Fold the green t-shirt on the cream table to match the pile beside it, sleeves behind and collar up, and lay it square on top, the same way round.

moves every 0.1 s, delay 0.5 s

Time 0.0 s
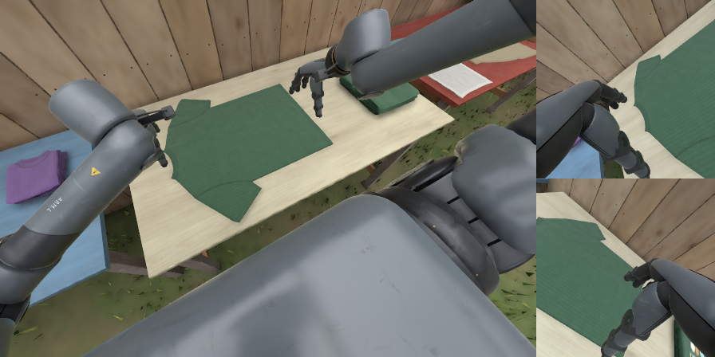C560 R529593370500600500451500587096t517487622i529606624m506607625r482607621e588492292 L430597331501600500549499413096t517513622i529394623m506393625r482393621e393585242

hold
B500500503
B500500510
B500500520
L499500499 B500500531
R498500500 L498500499 B500500540
B500500549
R498499499 B500500556
B500500562
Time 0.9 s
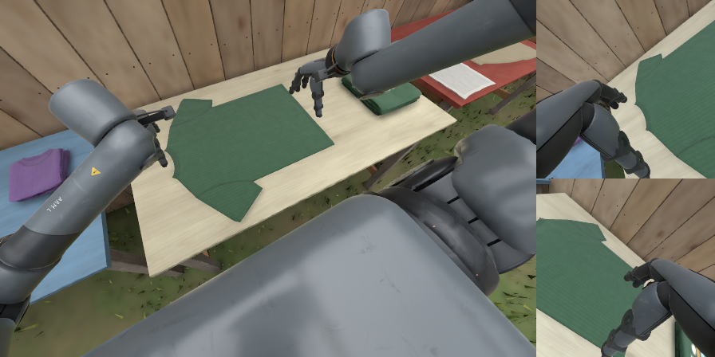C560 R529593370500600500451500587096t517487622i529606624m506607625r482607621e588492291 L430597331500600500549499413096t517513622i529394623m506393625r482393621e393585243

L499500499 B500500567
B500500572
R499500500 B500500576
B500500579
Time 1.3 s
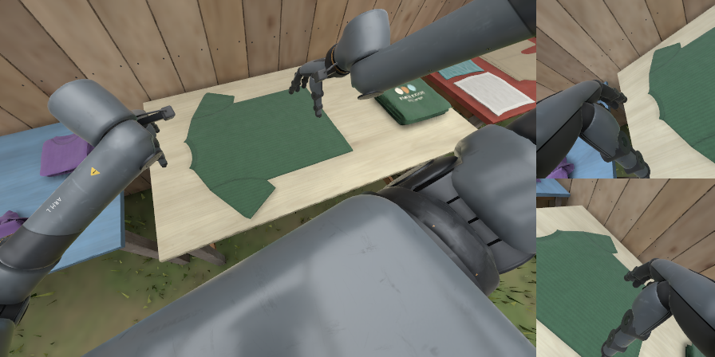C560 R528593370500600500451500587096t517487622i529606624m506607625r482607621e588492292 L430597331501600500549499413096t517513622i529394623m506393625r482393621e393585242

B500500581
B500500580
B500500579
B500500576
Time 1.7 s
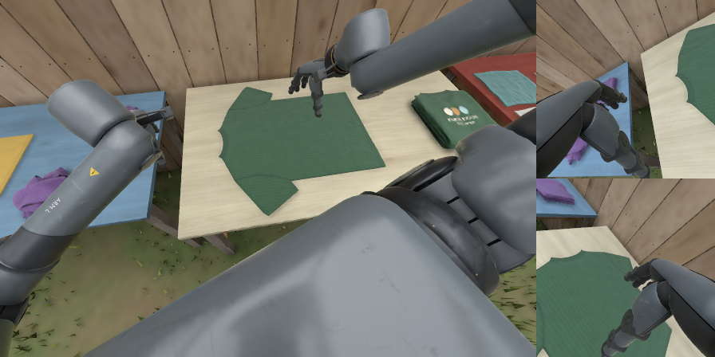C560 R528593370500600500451500587096t517487622i529606624m506607625r482607621e588493292 L430597331501600500549499413096t517513622i529394623m506393625r482393621e393585241

B500500572
B500500567
B500500561
B500500554
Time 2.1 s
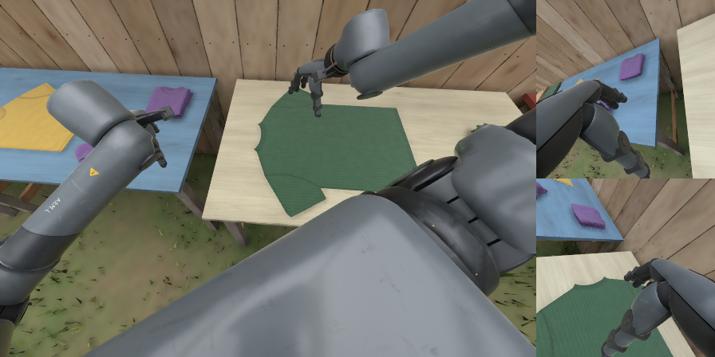C560 R528593370500600500451500587096t517487622i529606624m506607625r482607621e590493290 L430597331501600500549499413096t517513622i529394623m506393625r482393621e393585245

R501500500 B500500545
L501500500 B500500536
R502500500 B500500527
L502499501 B500500519
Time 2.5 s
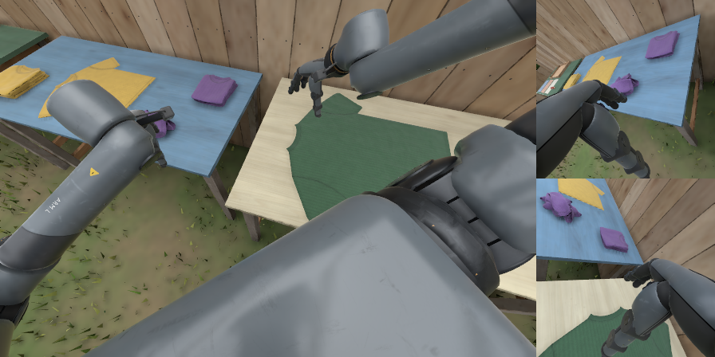C560 R528593370500600500451500587096t517487622i529606623m506607625r482607621e588493292 L430597331501600500549499413096t517513622i529394623m506393625r482393621e393585241

B500500509
R501500499 B495500502
L501500500 B483500499
R502499498 B468500499
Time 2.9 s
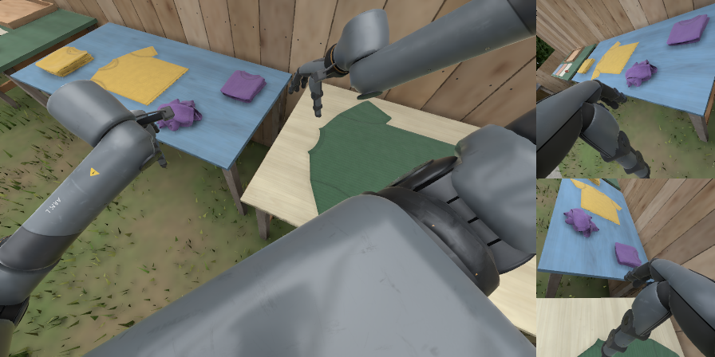C560 R529593370500600500451500587096t517487622i529606623m506607625r482607621e588493292 L430597331501600500549499413096t517513622i529394623m506393625r482393621e393585242

B455500500
B447500500
B443500500
B444500500
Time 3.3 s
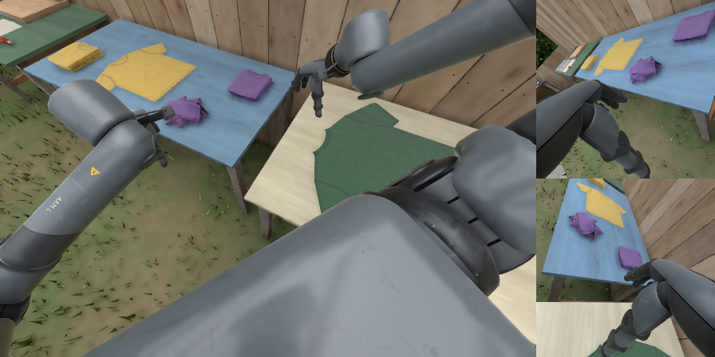C561 R529593370500600500451500587096t517487622i529606623m506607625r482607621e589492290 L431597331501600499549499413096t517513622i529394623m506393625r482393621e394585240

B449500501
B459500501
B472500501
B487500500
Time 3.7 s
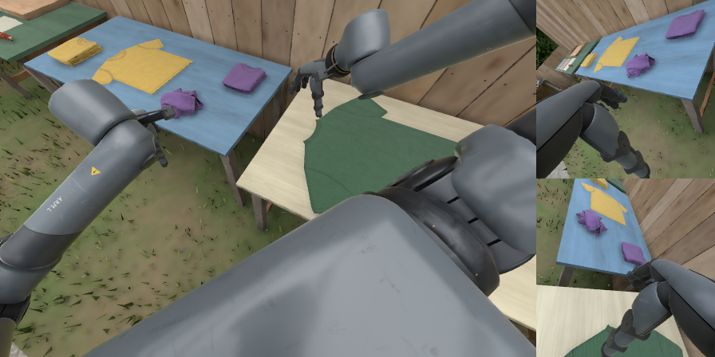C560 R529592370500600501451500587096t517487622i529606623m506607625r482607621e586492296 L430596331501600500549500413096t517513622i529394623m506393625r482393621e391585246

B498500497
B502500490
B501500480
R502500499 B500500469
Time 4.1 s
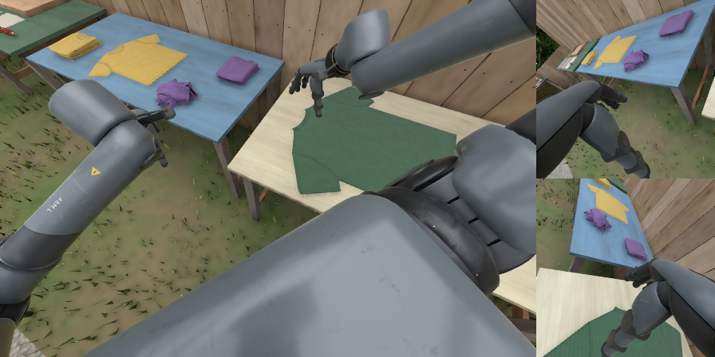C560 R529592371500600501451499587096t517487622i529606623m506607625r482607621e587493293 L430596332500600500549500413096t517513622i529394623m506393625r482393621e392585243

L504497497 B500500461
B500500454
R501500501 B499500448
L499502502 B500500442
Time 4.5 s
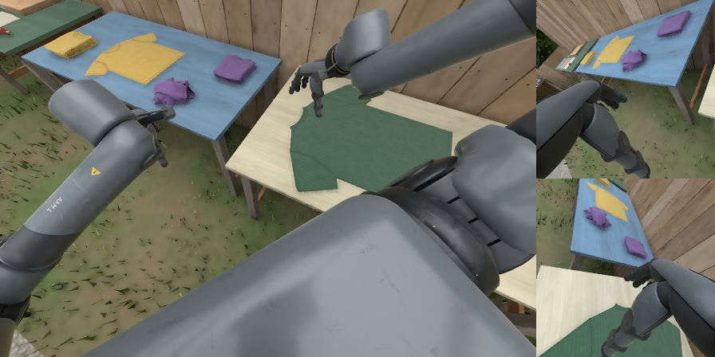C561 R529593370500600500451500587096t517487622i529606623m506607625r482607621e589492291 L431597331501600499549499413096t517513622i529394623m506393625r482393621e394585241

B500500436
R501499499 B500500430
L502499499 B500500426
B500500422
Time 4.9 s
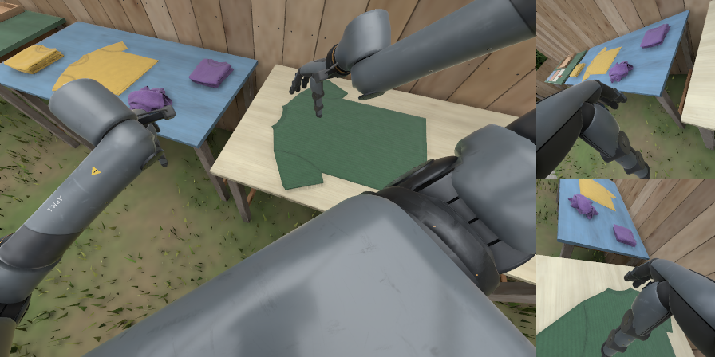C560 R529593370500600500451500587096t517487622i529606623m506607625r482607621e588492292 L430597331501600500549500413096t517513622i529394623m506393625r482393621e393585242

B500500420
R500500500 B500500419
B500500419
B500500419
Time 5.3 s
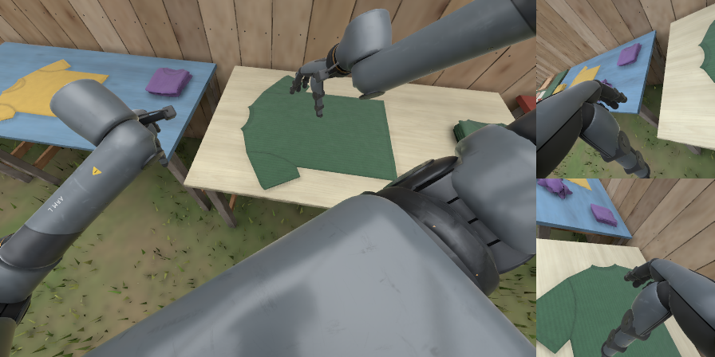C560 R529592370500600500451500587096t517487622i529606623m506607625r482607621e588492292 L431597331501600500549499413096t517513622i529394623m506393625r482393621e393585242

B500500420
B500500423
B500500427
B500500432
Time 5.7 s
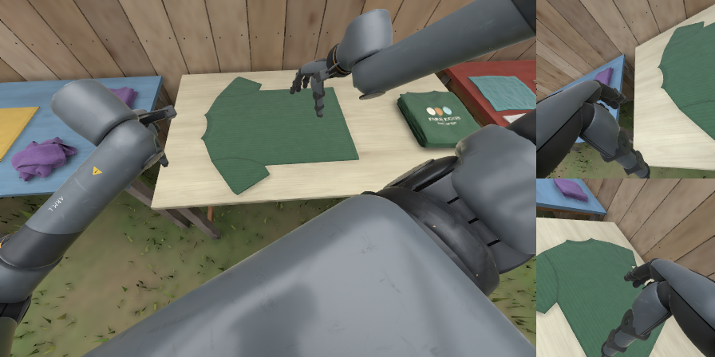C560 R530593370500600500451500587096t517487622i529606623m506607625r482607621e588492291 L431597331501600500549499413096t517513622i529394623m506393625r482393621e393585242

B500500437
R499500499 B500500443
B500500450
R499500500 B500500458
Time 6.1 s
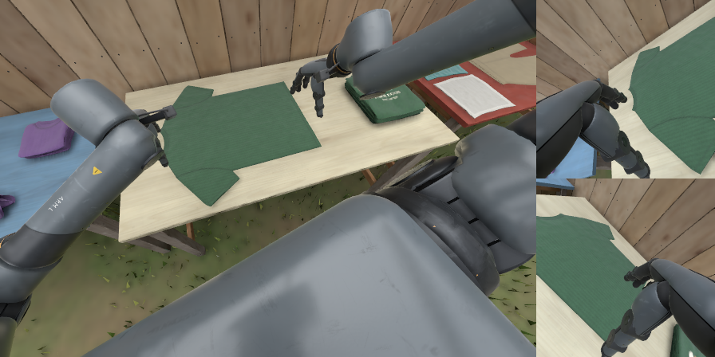C560 R529593370500600500451500587096t517487622i529606623m506607625r482607621e586492294 L431597331501600500549499413096t517513622i529394623m506393625r482393621e393585239

B500500466
L498500499 B500500474
B500500483
R498500500 B500500492
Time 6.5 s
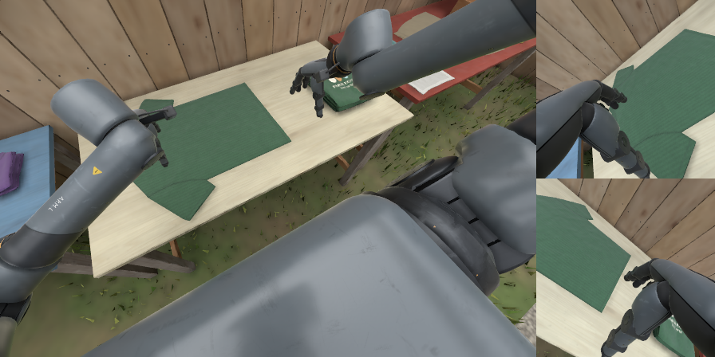C560 R529593370500600500451500587096t517487622i529606623m506607625r482607621e588492292 L431597331501600500549499413096t517513622i529394623m506393625r482393621e393585242

hold
L499500500
hold
hold
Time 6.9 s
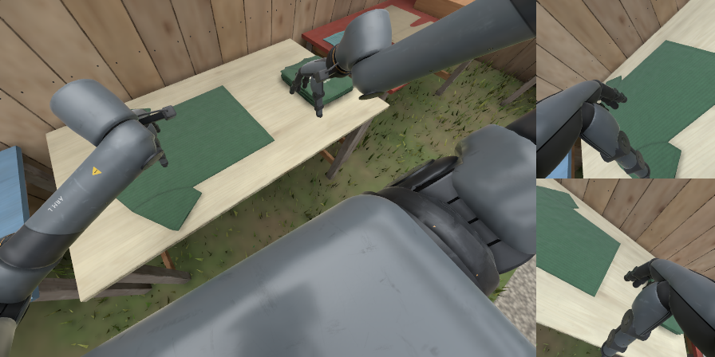C560 R529593370500600500451500587096t517487622i529606623m506607625r482607621e588492292 L430597331500600500549499413096t517513622i529394623m506393625r482393621e393585242

hold
R500501500 L500501500
R500506500e500506500 L500506500e500506500
R500514500e499514499 L500514500e500514500
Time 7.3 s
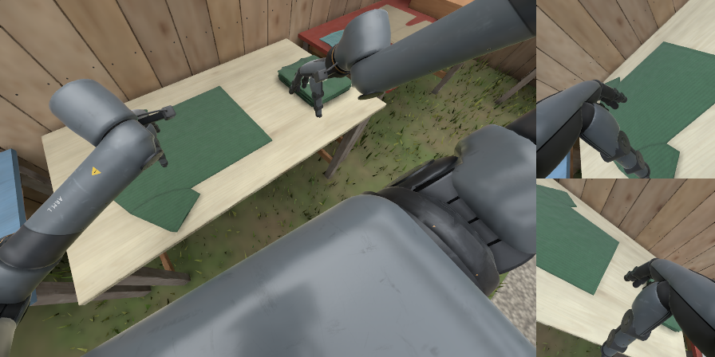C560 R529593370500600500451500587096t517487622i529606623m506607625r482607621e588493292 L430597331501600500549499413096t517513622i529394623m506393625r482393621e393585242

R500520500e500520500 L500520500e500520500
R500522500e503523501 L500522500e500521499
R500521500e502522501 L500521500e500521500
R500516500e496515498 L500516500e500518501
Re495506497 L500507500e500510502
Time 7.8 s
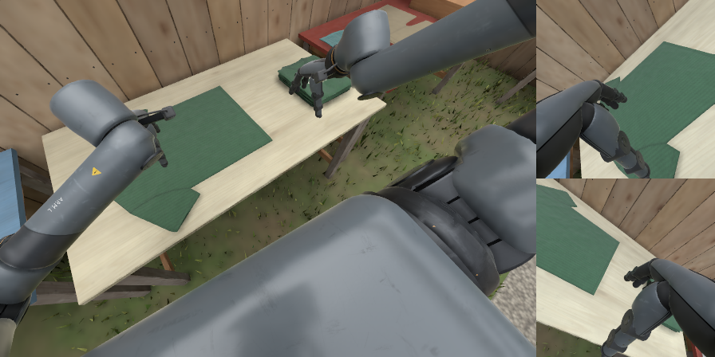C560 R529593370500600500451500587096t517487622i529606623m506607625r482607621e588493293 L430597331501600500549499413096t517513622i529394623m506393625r482393621e393585242

hold
L500499499
R500501499
hold
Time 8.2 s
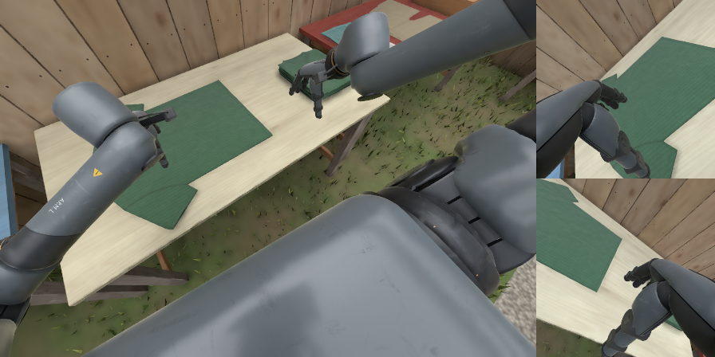C560 R529593370500600500451500587096t517487622i529606623m506607625r482607621e588494292 L430598331501600500549499413096t517513622i529394623m506393625r482393621e393586242

hold
R500500500e505504500
Re512510500
Re516513501
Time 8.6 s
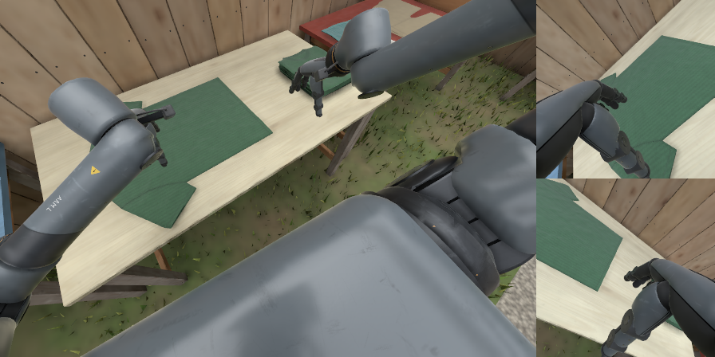C560 R529592370500600500451500587096t517487622i529606623m506607625r482607621e588493292 L430596331501600500549499413096t517513622i529394623m506393625r482393621e393585242

R501500500e516514501
R499500502t500504501i500496501m500496500r500496500e514515503 L500501499t500496501i500504501m500504500r500505500
R494502505t500509502i499491501m500490500r501490500 L497504496t500491502i499509501m500510500r501510500
R491504509500499500500t500510501i499489501m500488500r501488500 L494506492500499500500t500490501i499511501m500512500r501512500
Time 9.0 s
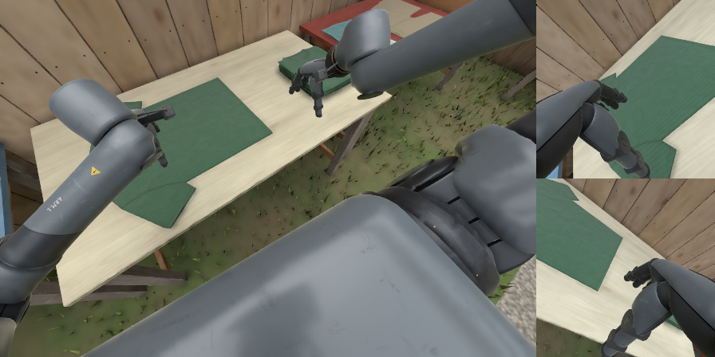C560 R529592370500600500451500587096t517487622i529606623m506607625r482607621e591495292 L430597331501600500549499413096t517513622i529394623m506393625r482393621e393585242

R488506511t500512501i499488500m500488500r501489500e504516518 L493507490t500488500i499512500m500512500r501512500
R486508513500498500500t500512500i499488500m500488500r501488500 L493508489500499500500t500489500i499512500m500512500r501512500
R484509516501498500500t500511500i499489500m500488500r501488500 L492511488500498500500t500488500i499511500m500512500r501512500
R483511518501498500500t500511500i500495500m500489500r501490500 L491513486500498500500t500496500i500501500m500501500r501506500
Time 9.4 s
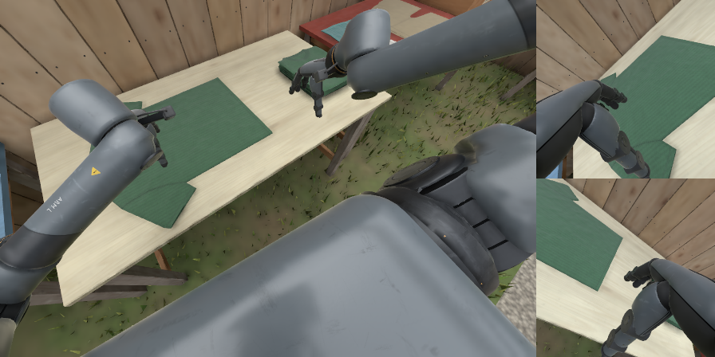C560 R528593371500600500451500587096t517490623i529603624m506605625r482604621e596501294 L430597331501600500549499413096t517510623i529397624m506395625r482396621e393585241

R481514521501498500500t500504500i500495500m500495500r500495500 L490516484500498501500t500487500i500505500m500502500r500505500
R479518523501498500500t500503500i500496500m500497500r500497500 L489520482500498501500t500497500m500504500
R477522524500497501500t500499500i500499500 L488523482500498500500t500496500m500505500r500503500
R475526523500496500500t500510499i500495499m500496499 L487526482500497500500i500502500m500505500
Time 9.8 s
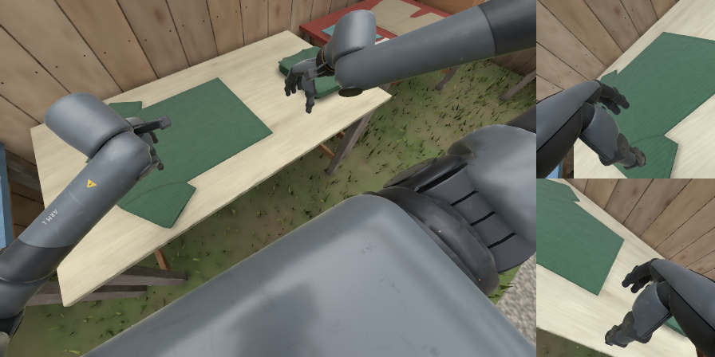C560 R523596376500600500449500586067t517504624i527587625m506589625r484588621e600513304 L427600326501600500551500414067t517496624i527413625m506411625r484412621e392587234

R475529523501496500500t500502500i500499500m500499500 L487529483500497500500t500488499i500506500
R476532522501496500500t500508499i500494500m500498500 L489531484499497500500t500501500i500501500m500501500e500500474
R480535520501496500500t500497500i500501500m500501500 L491531487499497500500t500502500
R483535519501497501500m500501500 L492532491500497500500
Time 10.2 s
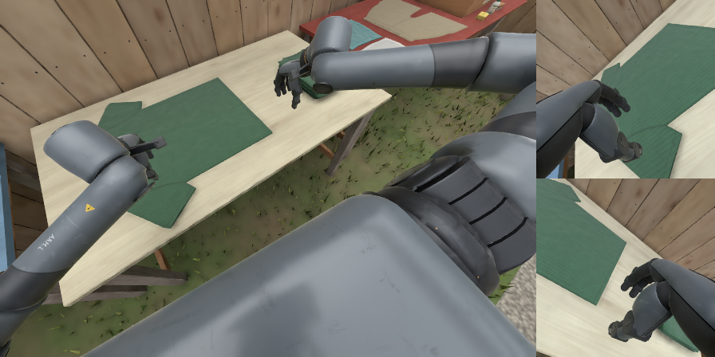C560 R514603385500600500446500584053t517511624i527581625m506581625r484581621e601547316 L422608319500600500553500415053t517487624i527418625m506417625r484418621e390589222

R486535517501497501500 L494532493
R489534514 L495531495500499501500
R491533511 L496530496m500501500
R493532510 L497528497
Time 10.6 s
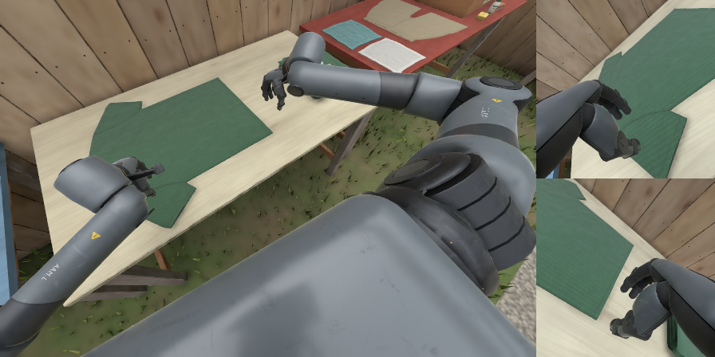C560 R504617395501600499441501581044t517517623i526577625m506579624r484580621e591564324 L418621312500600499557500418046t517483624i526422625m506420625r484420621e391590211

R495529508e486512503 L498525498
R496526506 L498522499
R497522504 L499519499e502502498
R498519503500500500500 L500516499e501501499
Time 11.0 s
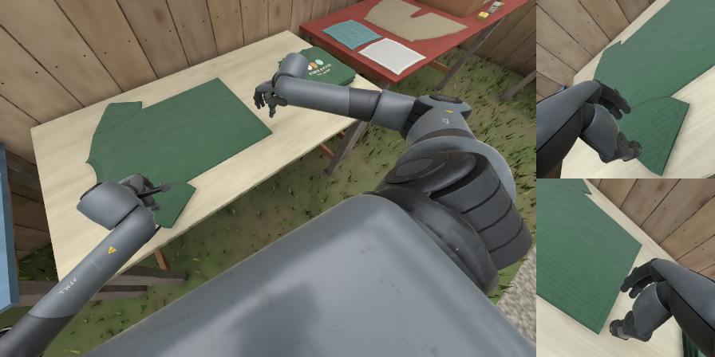C560 R498634403500600500438500579049t517514623i527579624m506580624r484580621e582574327 L415637309499600500559500419049t517486624i527420625m506419625r484420621e393593205

R498517502 L499513500
R498513501 L500510500
R500506501 L500505500
hold
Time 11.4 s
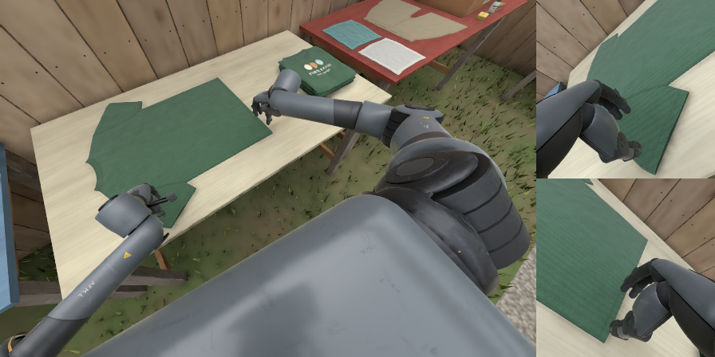C560 R496645405500600500438500579050t517514623i527580624m506580624r484580621e576579327 L414646308500600500559500419049t517486624i527420625m506420625r484420621e395594204

hold
hold
hold
hold
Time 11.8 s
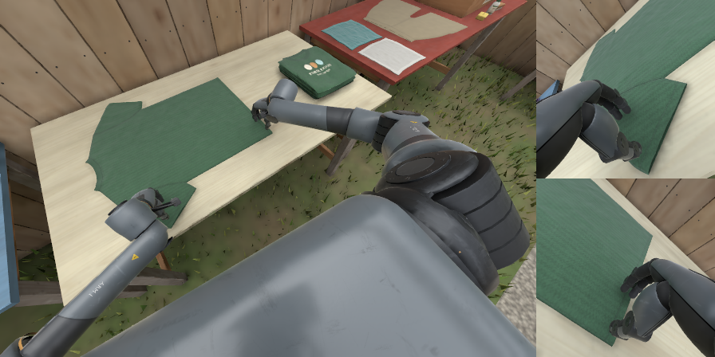C560 R495651406500600500438500578050t517514623i527580624m506580624r484580621e574582327 L414651308500600500559500420049t517486624i527420625m506420625r484420621e396595204

R500502499 L500502499
R500504499 L500504498
R500505498 L499505498
R501505498 L499505499
R500506499 L499505499
R500505499 L500505500
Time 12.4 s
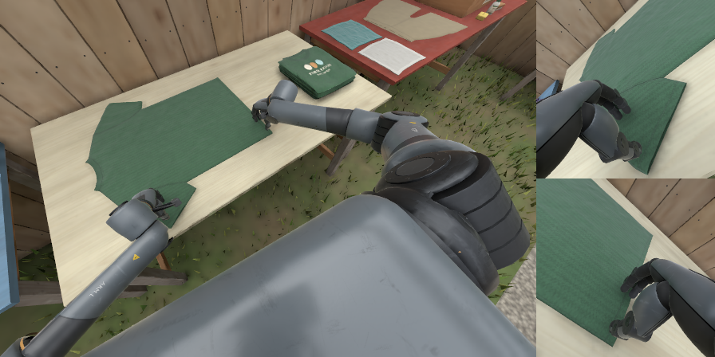C560 R495652406500600500438500578050t517514623i527580624m506580624r484580621e574582327 L414652308500600500559500420049t517486624i527420625m506420625r484420621e396595204

L500503500
hold
R499500500
hold
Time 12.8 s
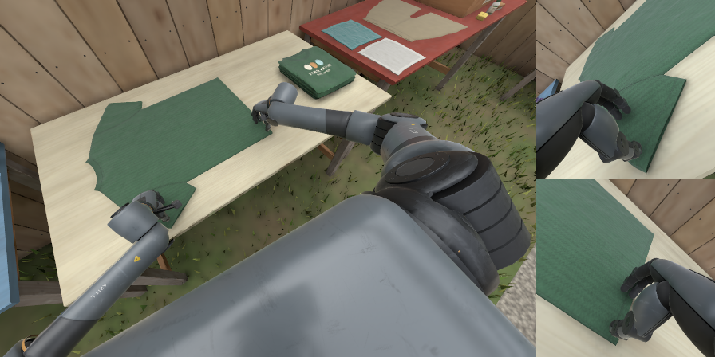C560 R495654406500600500438500579050t517514623i527580624m506580624r484580621e573583326 L413654308499600500559500420049t517486624i527420625m506420625r484420621e396596203

R500500500
R500501500 L500502500
R500503500 L500503500
R500503500 L500503500
R500503500 L500503500
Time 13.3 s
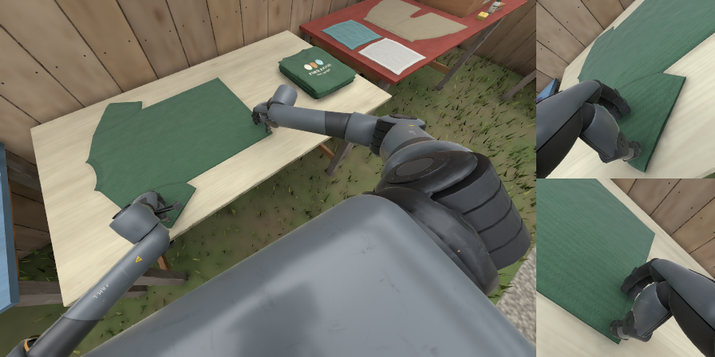C560 R495655405500600500438500579050t517514623i527580624m506580624r484580621e573583326 L413655308500600500559500420049t517486624i527420625m506420625r484420621e396596203

R500503500 L500504500
R501503499 L500504500
R501503500 L500503499
R500503500 L500503499
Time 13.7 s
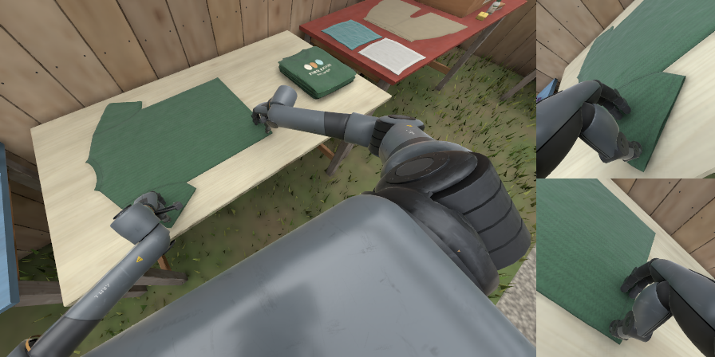C560 R495656406500600500438500578050t517514623i527580624m506580624r484580621e573584326 L413656308500600500559500420049t517486624i527420625m506420625r484420621e397596203

R500503500 L500503500
R500503500 L500504500
R500503500
Lm500499500
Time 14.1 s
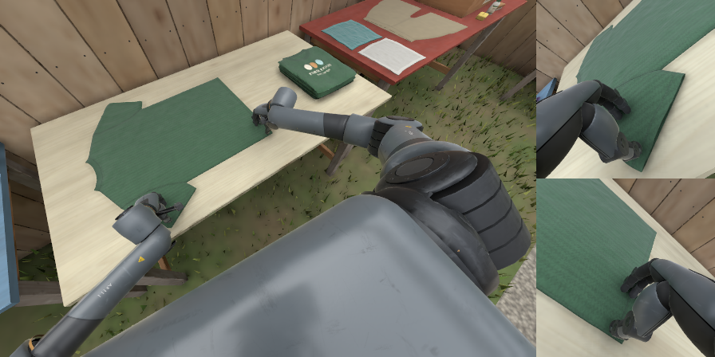C560 R495657405500600500438500579050t517514623i527580624m506580624r484580621e572584326 L413657308500600500559500420049t517486624i527420625m506420625r484420621e397597203

hold
hold
Ri500501501m500501501 Lt500501500
Rt500505500i500495500m500496500r500495500 Lt500495500i500505500m500505500r500505500
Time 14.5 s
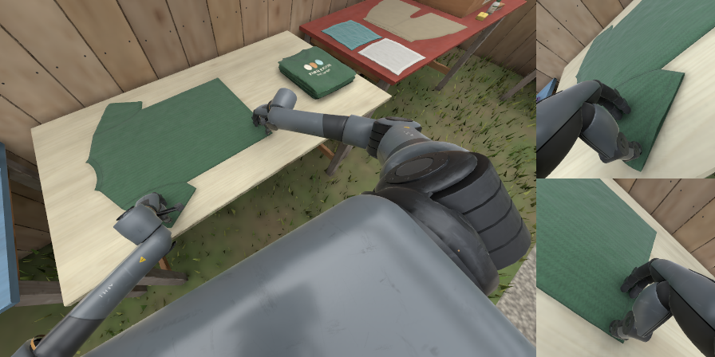C560 R495658406500600500438500578050t517513623i527579625m506580624r484580621e572585326 L413658308499600500559501420049t517486623i527420625m506420624r484420621e397597204

R500503500m500495500
R500504500t500505500i500495500m500495500r500495500 Lm500505500r500505500
Rt500504500i500495500m500495500r500495500 Lt500496500i499505500m500505500r500505500
Rt500504500m500495500r500495500 L500504499t500496500i499505500m500505500r500505500
Rt500504500i500495500m500495500r500495500 Lt500496500i499505500m500505500r500505500
Rt500504500i500495500m500495500r500495500 Lt500495500i499506500m500505500r500505500
R500505500t500505500i500495500m500495500r500495500 Li499506500m500505500r500505500
Rt500505500i500495500m500495500r500495500 Lt501495500i499506500m500505500r500505500
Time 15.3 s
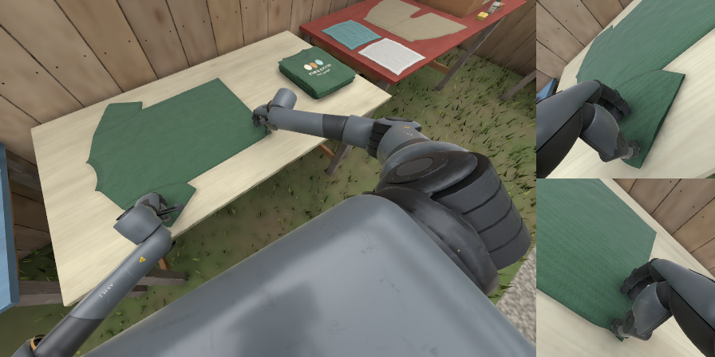C560 R495658406500600501438500578042t517517624i526575625m506575624r485575621e572585326 L413658308499600500559501419042t517483624i526424625m506425624r485425621e397597204

Rt500505500i500495500m500495500r500494500 Lt501495500i499507500m500505500r500505500
Rt500506500i500495500m500495500r500494500 Lt500495500i499507500m500505500r500505500
Rt500506500i499494500m500495500r500494500 L500505499t500495500i499508499m500505500r500505500
Rt500506500i499494500m500495500r501494500 Lt500495500i499508499m500505500r500505500
